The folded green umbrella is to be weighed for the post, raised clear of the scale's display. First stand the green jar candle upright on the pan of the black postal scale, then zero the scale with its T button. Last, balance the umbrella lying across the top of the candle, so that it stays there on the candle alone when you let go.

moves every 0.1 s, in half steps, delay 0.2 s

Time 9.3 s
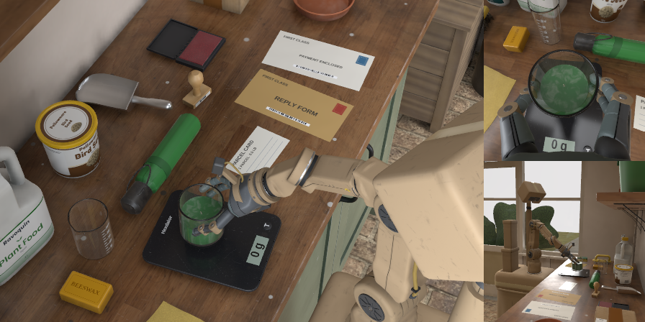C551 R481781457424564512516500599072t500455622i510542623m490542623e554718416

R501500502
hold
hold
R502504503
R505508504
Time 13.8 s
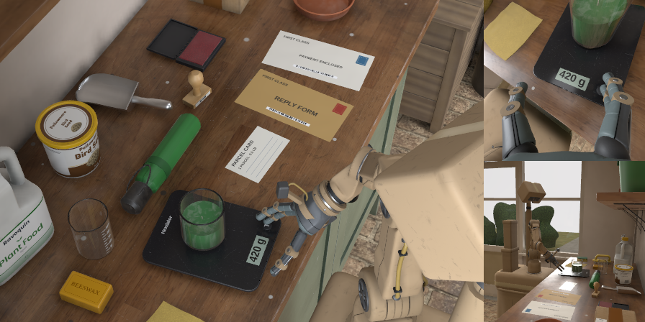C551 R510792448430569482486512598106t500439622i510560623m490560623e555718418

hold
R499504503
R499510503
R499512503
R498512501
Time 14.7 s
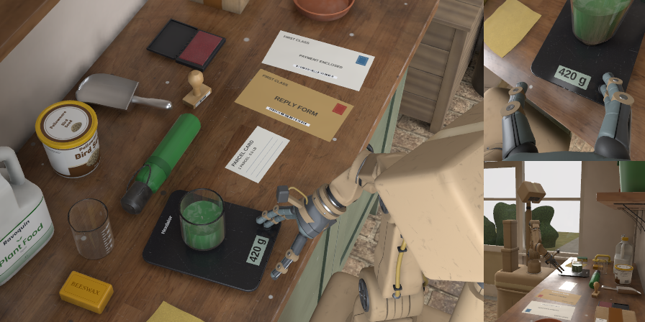C551 R510794447430569482486511598106t500439622i510560623m490560623e555718420

hold
hold
hold
hold
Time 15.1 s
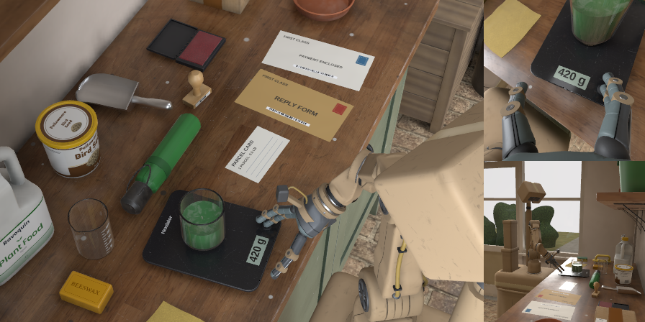C551 R510794448430570482486512598106t500439622i510560623m490560623e555718420

R499482503
R499466503
R498476501
R498492501
hold
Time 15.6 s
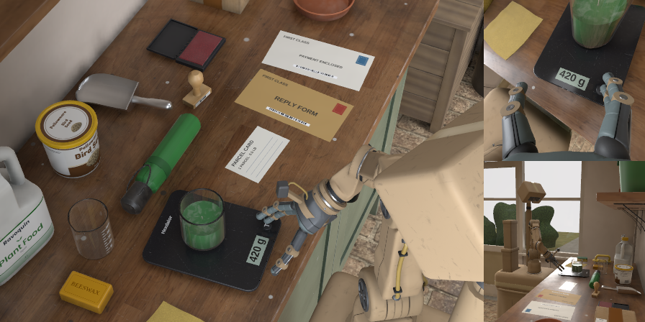C551 R510789448431570482486512598106t500439622i510560623m490560623e556718416

hold
R494500509503498501500t500503500i500497500m500498500
R488498515507494500500t500509500i500492500m500492500
R481496525513488501500t500512500i500489500m500489500
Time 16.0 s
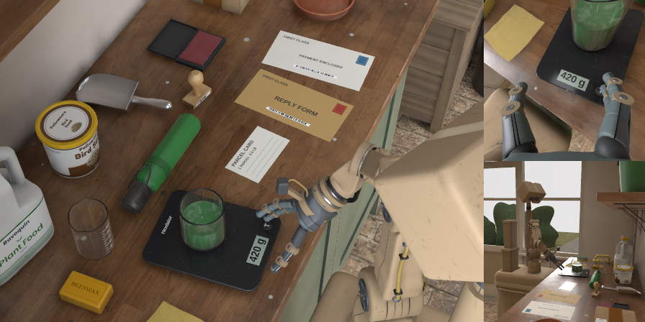C551 R510789448431570481486512598106t500439622i510560623m490560623e556718416

R473494532516484502500t500510500i500489500m500489500
R467492541520482501500t500508500i500489500m500489500
R464492548526480502500t500505500i500489500m500489500
R463492549527478504500t500505500i500491500m500490500
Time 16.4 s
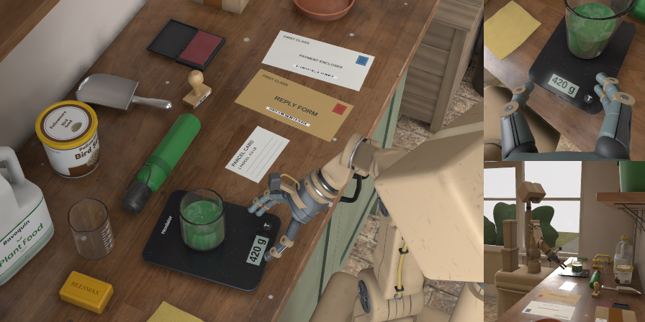C551 R505788453432571482476502597082t500451623i510548623m490548624e554719422

R462490547526478502500t500505500i500496500m500496500
R460490548526478502500t500507500i500497500m500497500
R461490550527478504500t500499500i500497500m500497500
R461492550527478504500t500508500i500489499m500490499
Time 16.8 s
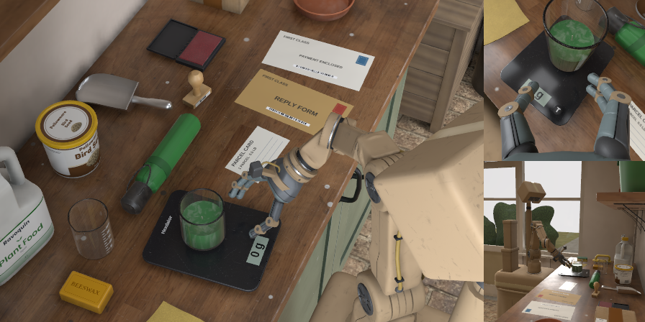C551 R498786462434573484462486591068t500456623i510539623m490538624e551720427

R463492549527478504500t500501500i500499500m500499500
R463490549527478504500t500505500i500497500m500497500
R462490547526478502500t500500499i500505500m500504500
R462490547526478502500
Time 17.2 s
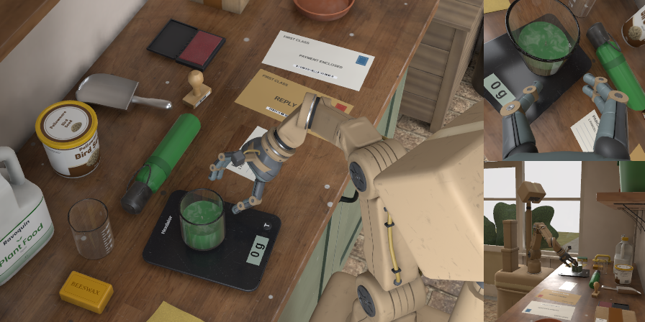C551 R488784474435575487446466577057t500462623i510533623m490533623e545724437

R461490550527476504500i500503500
R461492550527478504500
R463492549527478504500
R465496545524480503500
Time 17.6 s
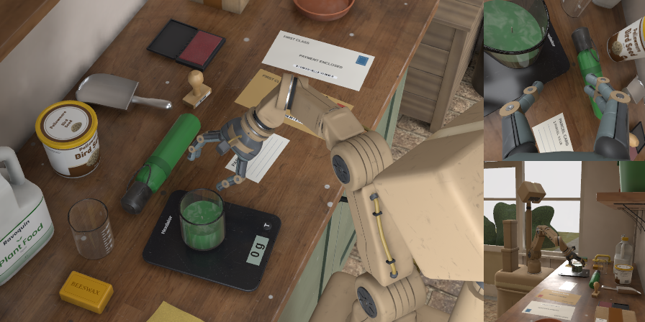C551 R481782483436576489435454560060t500462622i510536623m490536623e541728443

R466502539518484502500
R471508532514488503500
R478510522511492502500
R487508513
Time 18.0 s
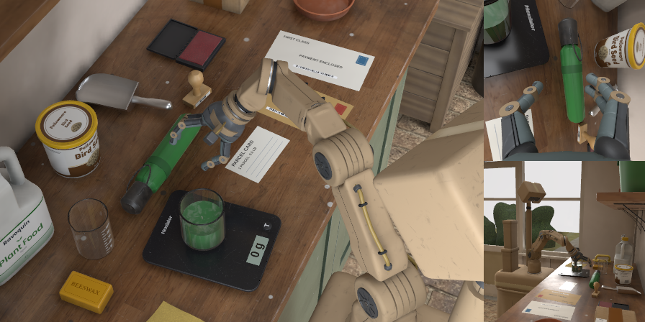C551 R472781493436576492428443540060t500462622i510537623m490536623e534738452

hold
R499500503
hold
R499500503
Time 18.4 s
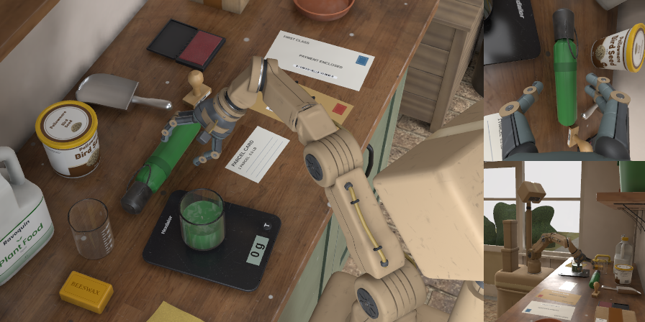C551 R470783495435576494427441536060t500462622i510537623m490536623e533740453

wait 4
R500500500
R502500499
hold
hold
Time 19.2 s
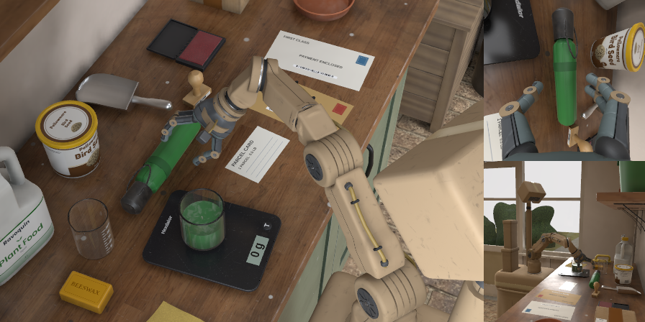C551 R470783495435576494427441536060t500462622i510537623m490536623e533739453

hold
R495508503
R489516505
R478528507
R472538509
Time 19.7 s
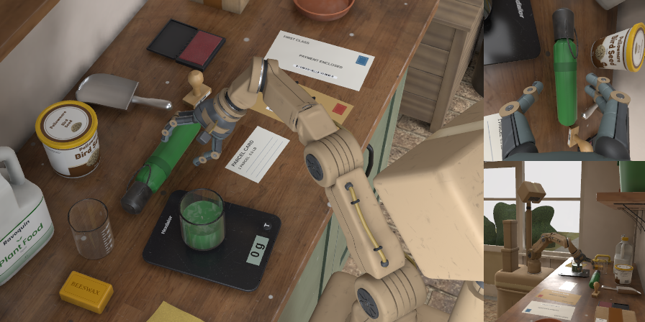C551 R469784495435576494427441536060t500462622i510537623m490536623e533741453

R471540510
R473536510
R479530509
R484522506
